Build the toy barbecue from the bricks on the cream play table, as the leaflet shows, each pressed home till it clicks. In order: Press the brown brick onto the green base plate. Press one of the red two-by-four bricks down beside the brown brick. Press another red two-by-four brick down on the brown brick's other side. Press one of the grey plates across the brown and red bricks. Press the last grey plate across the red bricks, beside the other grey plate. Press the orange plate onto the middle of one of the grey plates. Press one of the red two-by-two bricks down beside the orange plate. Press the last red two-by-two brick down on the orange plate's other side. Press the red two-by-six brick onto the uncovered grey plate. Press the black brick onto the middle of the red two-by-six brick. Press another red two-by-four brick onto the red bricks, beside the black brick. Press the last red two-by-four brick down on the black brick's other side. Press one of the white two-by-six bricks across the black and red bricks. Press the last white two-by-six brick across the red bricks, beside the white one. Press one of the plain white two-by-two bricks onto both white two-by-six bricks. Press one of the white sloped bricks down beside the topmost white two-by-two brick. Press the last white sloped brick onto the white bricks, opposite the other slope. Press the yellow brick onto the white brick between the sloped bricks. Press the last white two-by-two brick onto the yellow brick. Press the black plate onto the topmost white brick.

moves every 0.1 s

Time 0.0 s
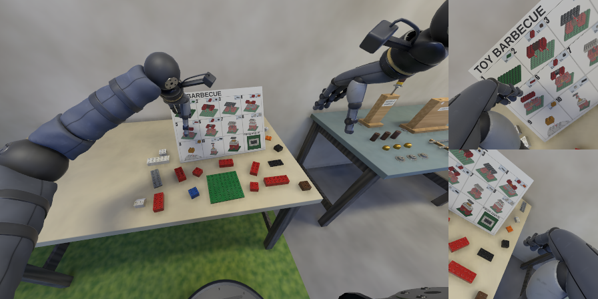C541 R573547337501600500487500599096t515488623i521606624m504606625r487607622l472604602e626507249 L471571367500600500513500401096t515512623i521394624m504394625r487393622l472396602e411554302 E492541

hold
R500498500 L500498500
R500494500e500494500 L500494500e500494500
R500488500e500487500 L500487500e500487500
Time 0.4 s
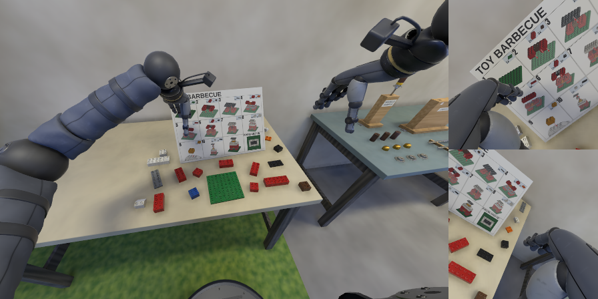C541 R573547337501600500487500599096t515488623i521606624m504606625r487607622l472604602e626508249 L471571367500600500513500401096t515512623i521394624m504394625r487393622l472396602e411555302 E492541

R500482499e500482500 L500482499e500482500
R500478499e500480500 L500478499e500479500
R500473500e499478500 L500473500e501476501
R500476500e499478500 L500475500e501478501
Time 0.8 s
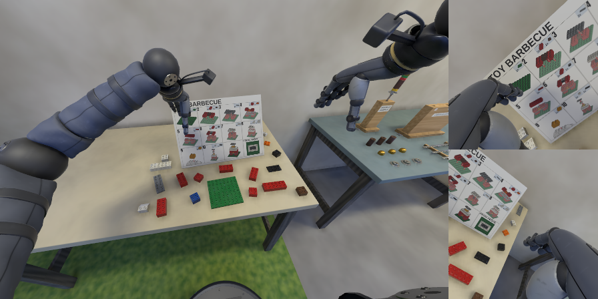C541 R574545337501600500487500599096t515488623i521606624m504606625r487607622l472604602e626508249 L471569367500600500513500401096t515512623i521394624m504394625r487393622l472396602e411554302 E492541

R499479500e500479500 L500480500e500480500
R499480500e500480500 L500481500e500480500
R500480500e500480500 L500480500e500480500
R500479500e500480500 L500479500e500480500
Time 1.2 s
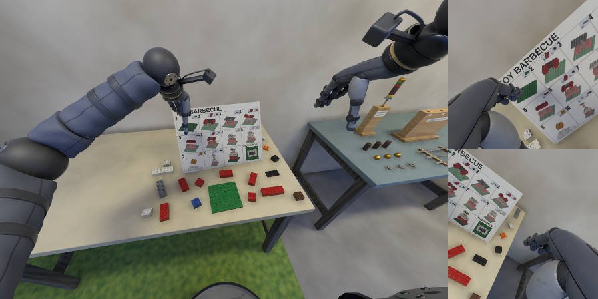C541 R573546337501600500487500599096t515488623i521606624m504606625r487607622l472604602e626508249 L471569367500600500513500401096t515512623i521394624m504394625r487393622l472396602e412554302 E492541

R500480500e500480500 L500481499e500481500
R500481500e500480500 L500481499e500480500
R500480500e500480500 L500480500e500480500
R500480500e500480500 L500480500e500480500
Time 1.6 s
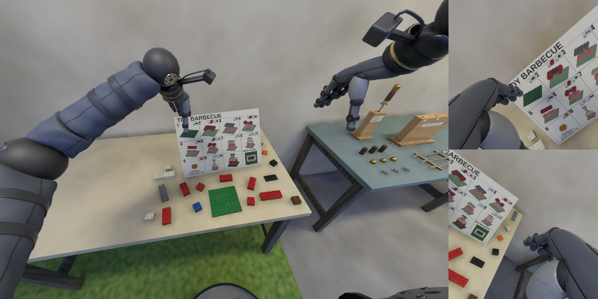C541 R573545337501600500487500599096t515488623i521606624m504606625r487607622l472604602e626507249 L471569367500600500513500401096t515512623i521394624m504394625r487393622l472396602e412554302 E492541

R500480499e500480500 L500480500e500480500
R500480499e500480500 L500480500e500480500
R500480500e500480500 L500480500e500480500
R500481500e500480500 L500481500e500480500
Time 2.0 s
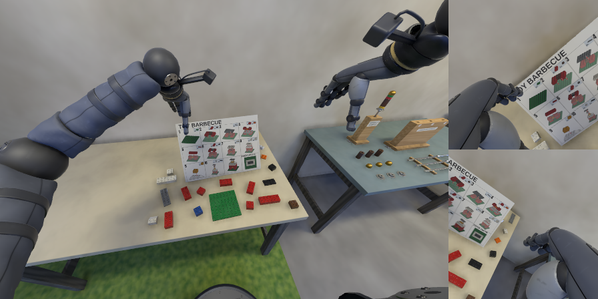C541 R573546337501600500487500599096t515488623i521606624m504606625r487607622l472604602e626508249 L472569367500600500513500401096t515512623i521394624m504394625r487393622l472396602e412554302 E492541

R500483500e501481500 L499482500e499481500
R500486500e502482501 L499486500e498484499
R500492500e501489500 L500492500e499490500
hold
